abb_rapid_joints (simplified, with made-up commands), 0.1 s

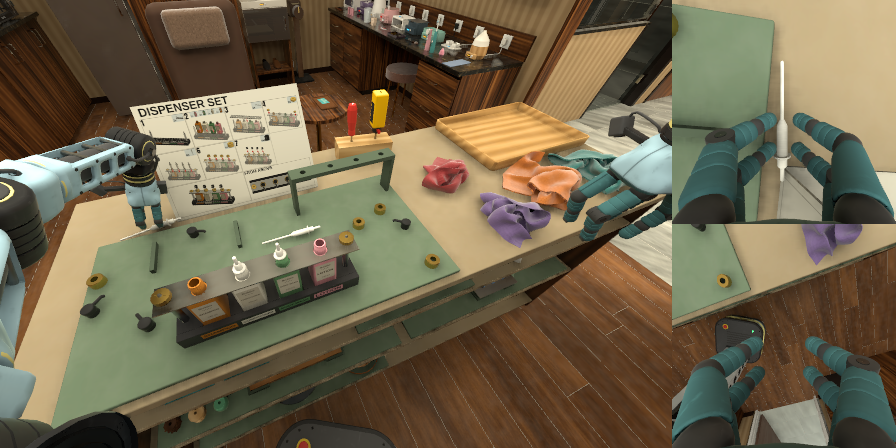R joints 133 68 -116 101 -73 101 -70, 442 -350 257, 0 0 -100, 19 -98 0, 43, tips 19 -30 131, 19 30 131, -19 30 131, -19 -30 131. L joints 92 50 -117 44 -88 77 31, 533 562 38, -10 28 -95, 82 56 8, 16, tips 19 17 131, 19 -15 131, -19 -16 131, -19 16 131. Torso joints 697. Base. Camera 132 11 545, 66 9 -74, 13 -99 0
T_ROB_R: MoveAbsJ [133.1,68.2,-116.1,101.4,-72.6,100.8,-69.7], v10, fine, tool0;
T_ROB_R: g_MoveTo 43.4;
T_ROB_R: Set_thumb [18.8,-29.7,131.5];
T_ROB_R: Set_index [18.6,29.9,131.0];
T_ROB_R: Set_middle [-18.6,29.8,131.1];
T_ROB_R: Set_ring [-18.6,-30.0,131.2];
T_ROB_L: MoveAbsJ [91.9,49.8,-117.0,44.4,-87.8,77.3,31.0], v10, fine, tool0;
T_ROB_L: g_MoveTo 15.8;
T_ROB_L: Set_thumb [18.6,16.6,131.0];
T_ROB_L: Set_index [18.6,-15.5,131.0];
T_ROB_L: Set_middle [-18.6,-16.2,131.1];
T_ROB_L: Set_ring [-18.6,16.2,131.1];
Set_torso [696.6];
Set_base [0.0,0.0,0.0];

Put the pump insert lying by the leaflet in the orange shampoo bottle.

T_ROB_R: g_MoveTo 43.9;
T_ROB_R: Set_index [18.6,30.5,130.9];
T_ROB_R: Set_middle [-18.6,29.9,131.0];
T_ROB_R: Set_ring [-18.6,-30.4,131.1];
T_ROB_L: MoveAbsJ [90.0,48.6,-116.5,41.7,-86.9,76.3,27.6], v150, fine, tool0;
T_ROB_L: g_MoveTo 17.7;
T_ROB_L: Set_thumb [18.6,17.2,131.2];
T_ROB_L: Set_index [18.6,-17.4,131.6];
T_ROB_L: Set_middle [-18.6,-17.8,131.6];
T_ROB_L: Set_ring [-18.6,17.8,131.6];
